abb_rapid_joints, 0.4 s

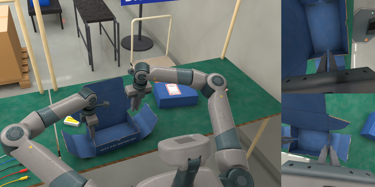R joints 112 14 -89 89 -75 90 -115, 609 21 179, 13 8 -99, 19 -98 -5, 13. L joints 113 47 -104 109 106 -88 -19, 560 257 84, 1 0 -100, -98 -20 -1, 8. Torso joints 513. Base. Camera -318 268 1077, 74 -22 -64, -25 -97 4
T_ROB_R: MoveAbsJ [111.9,14.4,-89.3,88.9,-75.1,90.2,-115.4], vmax, fine, tool0;
T_ROB_R: g_MoveTo 12.6;
T_ROB_L: MoveAbsJ [113.3,47.4,-104.0,109.4,105.5,-87.9,-18.7], vmax, fine, tool0;
T_ROB_L: g_MoveTo 8.3;
Set_torso [513.1];
Set_base [0.0,0.0,0.0];

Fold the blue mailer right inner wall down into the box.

T_ROB_R: MoveAbsJ [110.0,32.0,-88.5,100.3,-82.8,82.7,-120.4], vmax, fine, tool0;
T_ROB_R: g_MoveTo 0.0;
T_ROB_L: MoveAbsJ [112.1,47.5,-104.8,109.6,104.4,-86.8,-18.8], vmax, fine, tool0;
T_ROB_L: g_MoveTo 12.2;
Set_torso [511.8];
